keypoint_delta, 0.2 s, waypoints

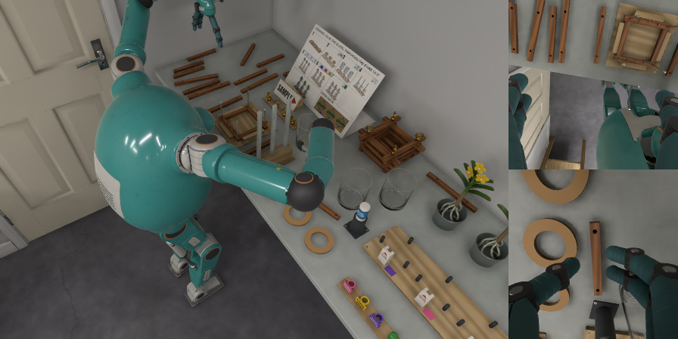R 208 1061 820, -1 100 -1, 69 1 73, 26, tips 0 -23 146, 12 21 147, -12 21 147. L -165 817 1310, 0 100 0, 64 0 -77, 126, tips 0 75 145, 12 -74 147, -12 -74 147. Base. Camera 1178, 1 78 63, 100 -1 0

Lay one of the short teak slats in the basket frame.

R500546500500500500500500500t500500500i500500500m500500500 L500500500
